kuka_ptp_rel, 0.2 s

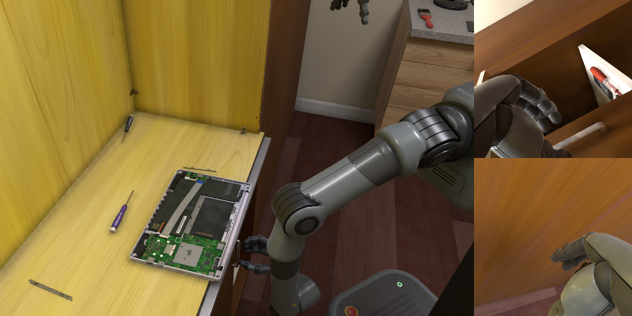R joints 106 44 -56 84 -105 100 -120, 533 33 1159, 0 0 -100, 100 0 0, 96, tips 17 -13 122, 29 106 123, 6 107 125, -18 107 121. L joints 18 66 -111 74 -72 -85 92, 330 454 559, 73 65 -20, -67 75 -1, 34, tips 17 -22 124, 26 -72 125, 6 -71 125, -15 -71 121. Torso joints 543. Camera -317 909 1582, 66 -41 -63, -50 -87 4

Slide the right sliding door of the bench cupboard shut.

L: PTP_REL {A1 1.45, A2 0.12, A3 -1.56, A4 -0.54, A5 0.84, A6 0.11, A7 1.02}
L: GRIP(23.2)
L: SET_thumb({thumb_x 0.0, thumb_y -2.0, thumb_z 0.0})
L: SET_index({index_x 0.0, index_y 2.0, index_z 0.0})
L: SET_middle({middle_x 0.0, middle_y 2.0, middle_z 0.0})
L: SET_ring({ring_x 1.0, ring_y 2.0, ring_z 0.0})
